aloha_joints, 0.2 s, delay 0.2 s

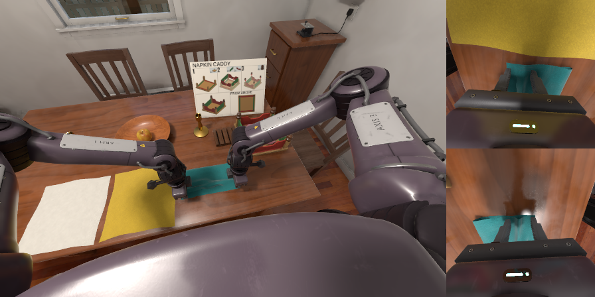R joints 91 31 -126 112 -56 -12 77, 365 -128 16, 0 0 -100, -100 0 0, 42. L joints 91 26 -126 110 -55 -11 80, 366 107 14, 0 0 -100, 100 0 0, 42. Torso joints 717. Base. Head -12 56. Camera 126 -15 665, 54 -12 -83, -21 -98 0
[1.590, 0.459, -2.206, 1.923, -0.966, -0.188, 1.398, 0.38, 1.586, 0.536, -2.202, 1.951, -0.978, -0.209, 1.351, 0.38, 0.717, 0.000, 0.000, 0.000, -0.208, 0.976]

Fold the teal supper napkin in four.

[1.587, 0.460, -2.206, 1.930, -0.966, -0.193, 1.403, 0.38, 1.586, 0.539, -2.203, 1.961, -0.979, -0.215, 1.356, 0.38, 0.717, 0.000, 0.000, 0.000, -0.209, 0.976]
